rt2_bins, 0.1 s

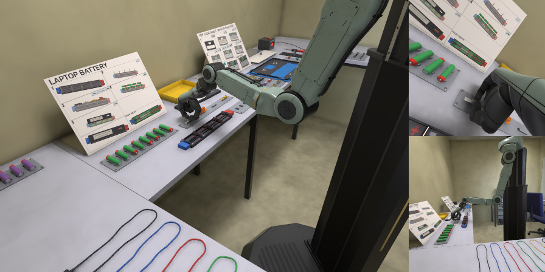R 420 -461 779, 0 0 -100, 64 -77 0, 0, tips 22 43 128, 25 65 131, 8 52 86, -13 49 76. Base. Camera 509 555 1334, -13 -84 -54, -99 16 -2

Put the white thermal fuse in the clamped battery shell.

0 126 132 134 128 129 128 255 128 128 128 128 128 128 128 128 127 128 128 127 128 128 128
